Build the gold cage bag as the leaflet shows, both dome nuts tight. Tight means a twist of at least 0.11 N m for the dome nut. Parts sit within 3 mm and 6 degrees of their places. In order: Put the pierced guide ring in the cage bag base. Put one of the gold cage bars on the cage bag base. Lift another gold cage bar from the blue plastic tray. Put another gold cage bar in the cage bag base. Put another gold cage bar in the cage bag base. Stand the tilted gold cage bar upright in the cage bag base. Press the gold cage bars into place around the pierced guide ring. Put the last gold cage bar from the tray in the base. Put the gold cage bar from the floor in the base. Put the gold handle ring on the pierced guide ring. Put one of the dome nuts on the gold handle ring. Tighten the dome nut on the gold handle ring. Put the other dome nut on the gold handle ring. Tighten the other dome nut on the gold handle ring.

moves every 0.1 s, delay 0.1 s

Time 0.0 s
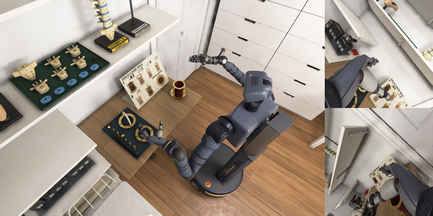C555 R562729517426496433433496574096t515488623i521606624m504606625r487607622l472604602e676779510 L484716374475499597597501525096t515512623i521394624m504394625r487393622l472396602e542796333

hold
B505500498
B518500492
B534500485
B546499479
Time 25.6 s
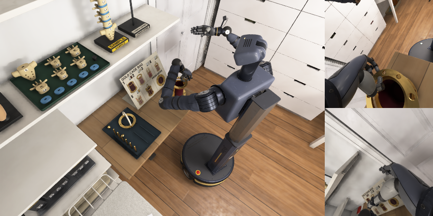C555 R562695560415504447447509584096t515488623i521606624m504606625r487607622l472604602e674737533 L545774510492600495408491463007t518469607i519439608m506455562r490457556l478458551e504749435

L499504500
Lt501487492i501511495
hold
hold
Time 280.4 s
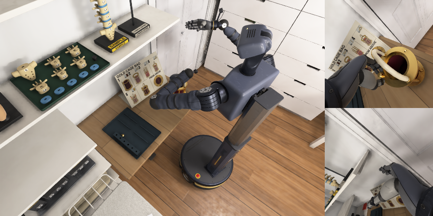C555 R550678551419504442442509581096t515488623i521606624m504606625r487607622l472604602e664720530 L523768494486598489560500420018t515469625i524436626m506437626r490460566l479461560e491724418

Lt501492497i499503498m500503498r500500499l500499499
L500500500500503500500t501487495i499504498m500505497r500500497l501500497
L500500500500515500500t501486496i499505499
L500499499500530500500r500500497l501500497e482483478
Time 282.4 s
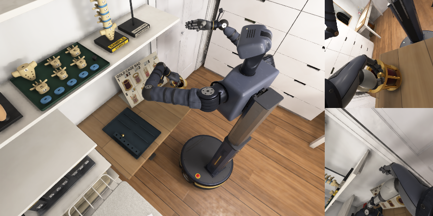C555 R550678550419504442442509581096t515488623i521606624m504606625r487607622l472604602e664720530 L521768493504598518403499523014t516467624i524439625m506438625r490458556l478458551e482702420

L501499502499557500500
L502499501499550501500
L502499501499541501500e521494530
L501499500499525501500
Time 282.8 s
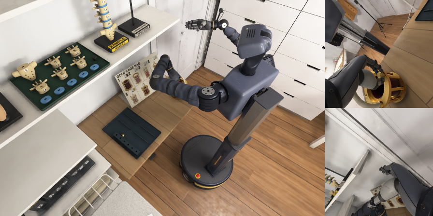C555 R550678551419504442442509581096t515488623i521606624m504606625r487607622l472604602e664720530 L522768494516598510449499586014t516467624i524439625m506438625r490457556l478458551e492701439

L501499500
Lt498489496
hold
L501499500500501500500t498491497m500505498
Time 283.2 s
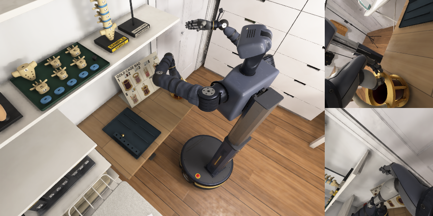C555 R550678551419504442442509581096t515488623i521606624m504606625r487607622l472604602e664720530 L522768494517598506469500595014t516467624i524439625m506438625r490457556l478458551e495699443

L501499500500503500500t499496499i500502499m500502499
L501499500500503500500t500501500i500499500m500499500
L501499499500490500500t500502500i500498500m500498500
L501500499500473500500t500503500i500497500m500497500
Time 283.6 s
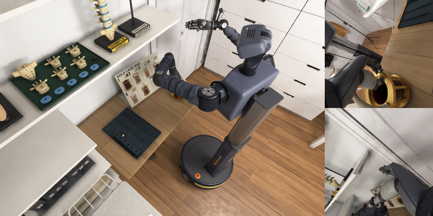C555 R550678551419504442442509581096t515488623i521606624m504606625r487607622l472604602e664720530 L522768494517598505471500596015t516468624i524438625m506437625r490457556l478458551e496699444

L500500498500458500500t500504500i500496500m500496500e480504473
L500500497500449500500m500497500
L500500497500444500500r500501502l500501501e473503454
L501500498500443500500r500502504l500501504
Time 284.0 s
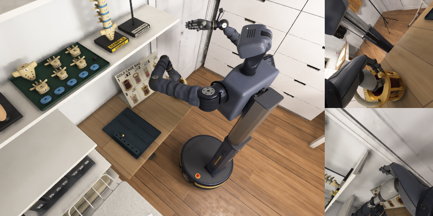C555 R550678551419504442442509581096t515488623i521606624m504606625r487607622l472604602e664720530 L522768494511598513426499567024t516472624i524434625m506433625r490457556l478458551e488701433

L501499499501443499500t499501500r500503505l500501503e478498450
L502500499501444499500r500501506l501501505
L502500499501450500500l500500503e487489465
L502499499500458500500r500500504l500500503
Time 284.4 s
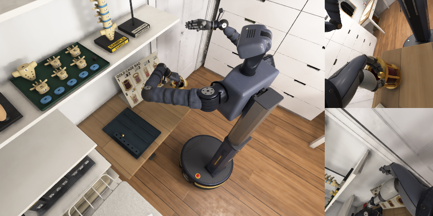C555 R550678551419504442442509581096t515488623i521606624m504606625r487607622l472604602e664720530 L522768494497598517401499490025t516473624i524433625m506433625r490460561l478460555e480701413

L501499500501463500500l500500502e493483484
L501500500501466500500r500500502
L502500500500468499500l501501502e498503488
L503500500500469499500e502521488
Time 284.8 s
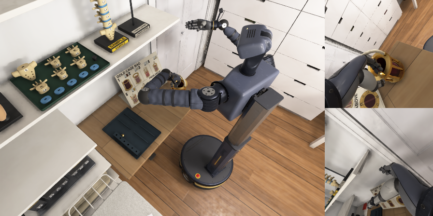C555 R550678551419504442442509581096t515488623i521606624m504606625r487607622l472604602e664720530 L522768493488598514422499437026t515473624i524433625m506433625r490460565l478460558e477694406

L502500500500467500500e506535488
L501500501500460501500e512547491
L500500502500453501500
L499500503500448501500
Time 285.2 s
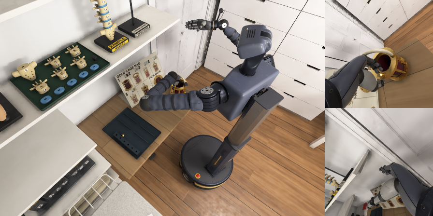C555 R550678550419504442442509581096t515488623i521606624m504606625r487607622l472604602e664720530 L523768493484598506462499408026t515473624i524433625m506433625r490459566l479461559e480708401

L500499504501445501500
L500500503500449501500
L500500501500458501500
L500500500499474501500
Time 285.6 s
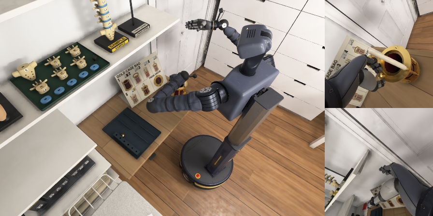C555 R550678551419504442442509581096t515488623i521606624m504606625r487607622l472604602e664720530 L522768494484599494536500407026t515473624i524433625m506433625r490459566l479461559e488722410

L501500499499489501500
hold
hold
hold
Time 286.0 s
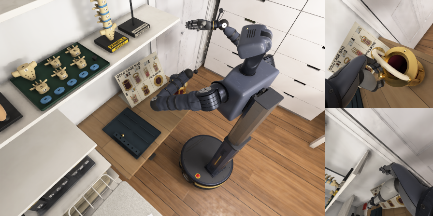C555 R550678551419504442442509581096t515488623i521606624m504606625r487607622l472604602e664720530 L523768494486598490557500418026t515473624i524433625m506433625r490459566l479461559e492726416

hold
L499500500
hold
L499500500
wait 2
L501500501500497500500t500498500i500502500m500503500
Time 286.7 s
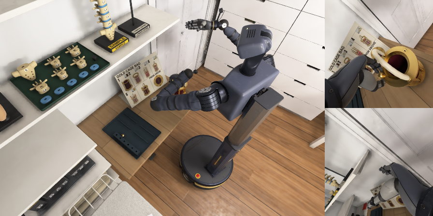C555 R550678551419504442442509581096t515488623i521606624m504606625r487607622l472604602e664720530 L522768494485598490557500418026t515473624i524433625m506433625r490459566l479461559e492726416

L502501501500495500500t500490500i500511500m500511500
L502501500500496500500t500494499i499503500m500503499
L501500500t500501500i499502500m500503500
Lt500496499i499503499m500503499
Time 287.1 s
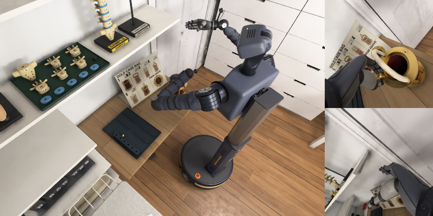C555 R550678551419504442442509581096t515488623i521606624m504606625r487607622l472604602e664720530 L523768494486598489561500421016t515469625i524439626m506438626r490459566l479461559e493727417

L500500500500502500500t501485496i499509498m500509497r500500499l500500499
L500500500500515500500t502477493i499512496m499512495r500500497l500500497
L501500499500530500500i499510497l501500497e482484479
L500500498500543500500r499500497
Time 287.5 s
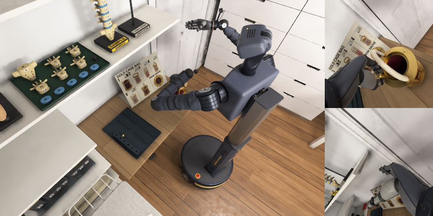C555 R550678551419504442442509581096t515488623i521606624m504606625r487607622l472604602e664720530 L523768494485598490554500416013t515469624i524441625m506440625r491459564l479461558e492726415

L500500497500550499500t503476491i498509497m500512495r499500497l501499498
L499500497500552499500t503473489i497510496m500513494l500500498e479469470
L499500498500550499500t503472488i497512495m500514493r500500497l500500498e481463481
L499500498501545499500l500500498
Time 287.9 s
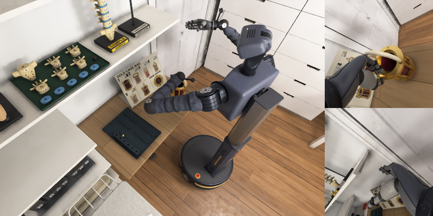C555 R550678550419504442442508581096t515488623i521606624m504606625r487607622l472604602e664720530 L523768493482598501489499401012t516467624i524442625m505440626r490459561l479460555e483715403

L499500499501540499500t502473489i498513495r500499497l500499498
L498500500500537499500l500499498
L498500500500535499500
L498500500500535500500t501473489r500499498l500499499
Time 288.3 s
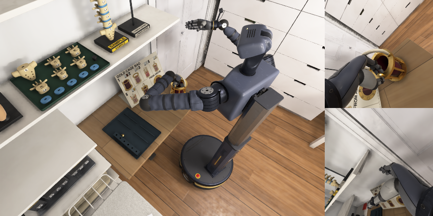C555 R550678550419504442442508581096t515488623i521606624m504606625r487607622l472604602e664720530 L523768493486598511434499425012t516467624i524441625m505440625r490459558l478460553e478703402

L499499500501534500500
L499499500501532499500
L499500500500531499500
L499499500500530500500e506502522
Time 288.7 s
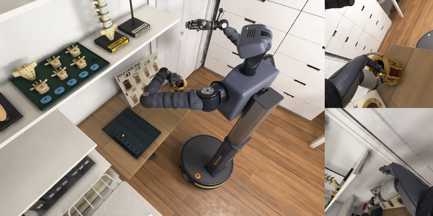C555 R550678551419504442442509581096t515488623i521606624m504606625r487607622l472604602e664720530 L522768493494598517406500465011t517467624i524441625m505440625r490458556l478459552e479703406

L499499500500530500500t499474489r500499499l500500499
L500500501500530500500
L500500501500530500500
L499499500500530501500
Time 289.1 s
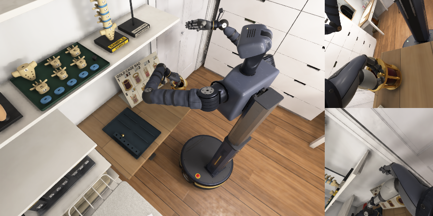C555 R550678551419504442442509581096t515488623i521606624m504606625r487607622l472604602e664720530 L522768493502598518400500508011t518466624i524441625m505440625r490457556l478459551e482705416

L500499500500522501500t497474489
L500499500499511500500
Lt495475489i497514494
hold
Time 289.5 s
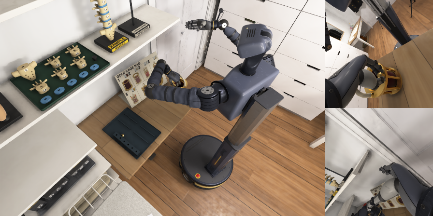C555 R550679551419504442442509581096t515488623i521606624m504606625r487607622l472604602e664720530 L522768494507598517408500538011t519466624i524441625m505440625r490457555l478459551e485705423

hold
hold
L501499499t494475489i497514495
L501498498
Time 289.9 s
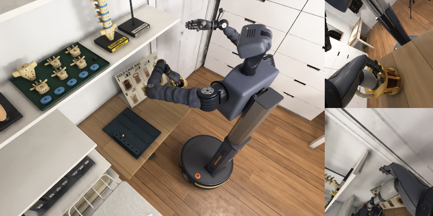C555 R550678551419504442442509581096t515488623i521606624m504606625r487607622l472604602e664720530 L522768494507598516408500539011t519466624i524441625m505440625r490457555l478459551e485705424

hold
hold
hold
Lt493474489
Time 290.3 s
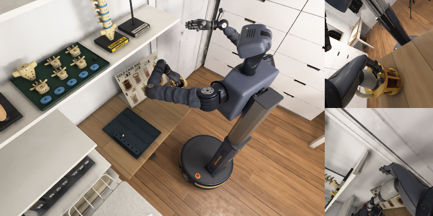C555 R550678551419504442442509581096t515488623i521606624m504606625r487607622l472604602e664720530 L522768493507598516408500539011t518466624i525442625m505440625r490457555l478459551e485705423

hold
L501499500501503500500
L501499500501508500500e502496507
L500498500500512500500
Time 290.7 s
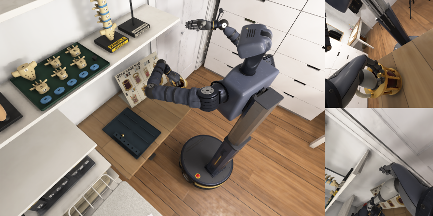C555 R550678551419504442442509581096t515488623i521606624m504606625r487607622l472604602e664720530 L522768493507598516408500540011t517466624i525442625m505440625r490457555l478459551e485705424

L500498500500513500500
L500499500500511500500
hold
Lt492474489i497512495
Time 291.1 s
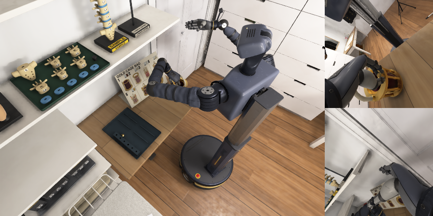C555 R550679551419504442442509581096t515488623i521606624m504606625r487607622l472604602e664720530 L522768494510598515416500554011t517466624i525442625m505440625r490457555l478459551e487704428

hold
hold
hold
hold
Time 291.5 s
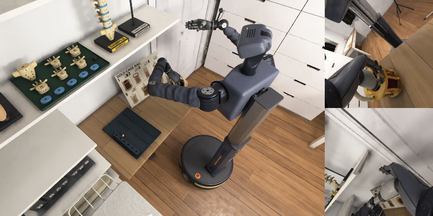C555 R550678551419504442442509581096t515488623i521606624m504606625r487607622l472604602e664720530 L522768493510598515417500555011t516467624i524443625m505439626r490457555l478459551e487704428

hold
hold
hold
L500498499500506500500m501516492
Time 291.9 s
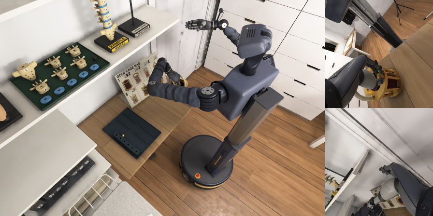C555 R550678551419504442442509581096t515488623i521606624m504606625r487607622l472604602e664720530 L522768493510598515417500555011t515467624i524443625m505439626r490457555l478459551e487704428

L500498500500511500500
L500498500500513501500
L500498500500513501500i497509496m499515493
L501499499500509500500i498505498
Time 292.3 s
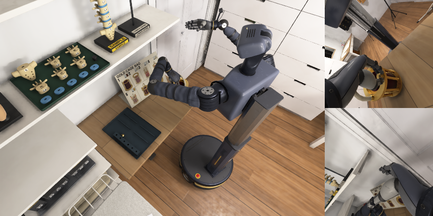C555 R550679551419504442442509581096t515488623i521606624m504606625r487607622l472604602e664720530 L522768494512598513424500565010t513467624i523447623m508438626r490457555l478459551e488704431

Lt499473489i500500501
hold
hold
Lt501474489i500501499m497518492
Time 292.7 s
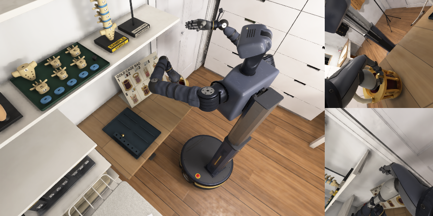C555 R550678551419504442442509581096t515488623i521606624m504606625r487607622l472604602e664720530 L522768493513598512429500570008t511466624i522449623m509437626r490457555l478459551e489704433

Lt501476490m497517492
Lt500488496i499500500m498508497
L501500500t499500500i500500501m501500500
Lt499502500i500498501m501499500
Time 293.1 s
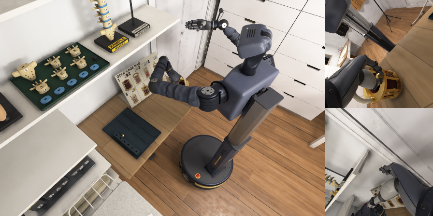C555 R550678551419504442442509581096t515488623i521606624m504606625r487607622l472604602e664720530 L522768493513598512429500570008t512466624i523449623m508437626r490457555l478459551e489704433

Lt499503500i500497500m501498500
L501500501t499503500i500496500m500497500
Lt501508500i501487501m500492499r500502502l501501502
L501494500t502507500i501483501m499495499r500501504l500501503
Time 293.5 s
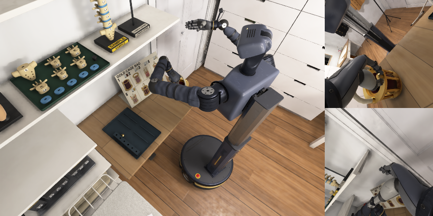C555 R550678551419504442442509581096t515488623i521606624m504606625r487607622l472604602e664720530 L522768493513598512429500571015t512470624i523446623m509434627r490457555l478459551e489704433

L501484500t503505500i501483501m498498499r500502507l501502506
L500478500i500493501l500500504e495487499
L499479499i500500501l501500502
L499486499r500500502l500500502
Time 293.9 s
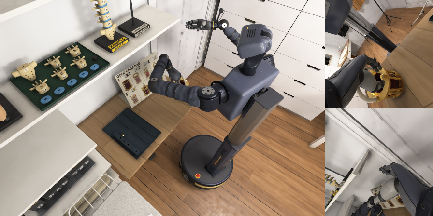C555 R550678551419504442442509581096t515488623i521606624m504606625r487607622l472604602e664720530 L522763494513598513429500571033t514476624i524428625m507430625r490460562l478460556e488701433

Lr500500502
Lr500500502
Lr500500502l500500502
Lr500500502
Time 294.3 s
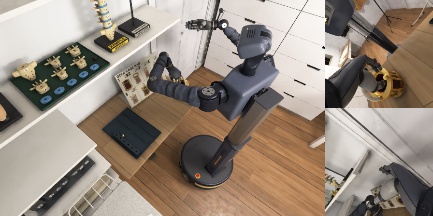C555 R550678551419504442442509581096t515488623i521606624m504606625r487607622l472604602e664720530 L522759493513598512429500571032t514476624i524430625m507430625r490460565l478461558e488700432

Ll501500501
hold
L500501501
hold
L500500500
hold
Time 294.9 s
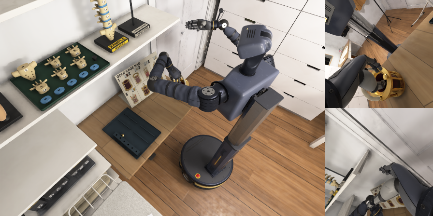C555 R550678551419504442442509581096t515488623i521606624m504606625r487607622l472604602e664720530 L522759494513598512429500571032t514476624i524430625m507430625r490460566l479460559e488700433

hold
L491497491
L481494482
L470491472
L464489466e482491464
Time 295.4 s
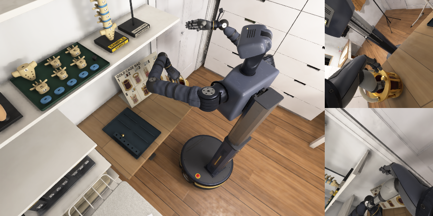C555 R550678551419504442442509581096t515488623i521606624m504606625r487607622l472604602e664720530 L518758490512598513429500570032t514476624i524430625m507430625r490460566l479460559e485699429

L462488464e483489462
L464489466e486489464
L472491473e490491471
L481494482
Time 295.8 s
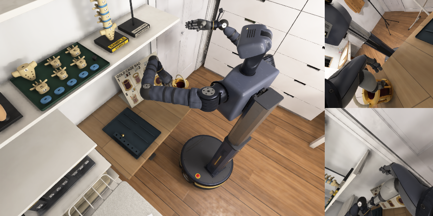C555 R550678550419504442442508581096t515488623i521606624m504606625r487607622l472604602e664720530 L503754475513598513429500570032t514476624i524430625m507430625r490460566l479460559e479695413

L490497491
hold
hold
hold
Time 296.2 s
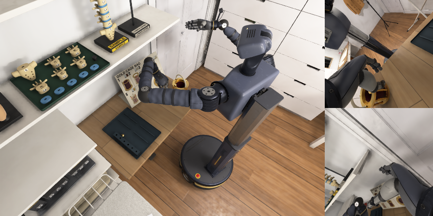C555 R550678551419504442442509581096t515488623i521606624m504606625r487607622l472604602e664720530 L498752470513598513429500571032t514476624i524430625m507430625r490460566l479460559e477694408

hold
L500501501500499500500
L501503502501497501500
L502505504501494501500e501509497
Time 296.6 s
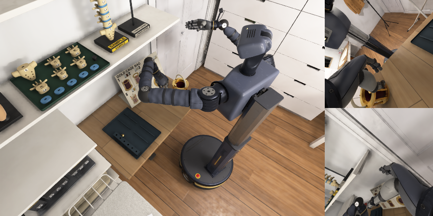C555 R550678551419504442442509581096t515488623i521606624m504606625r487607622l472604602e664720530 L498752470512598513428500570032t514476624i524430625m507430625r490460566l479460559e477694408

L502507505501492501500e502515496
L502509506501490501500e502516495
L501510507502488501500e502516494
L501511508502485501500e503519492
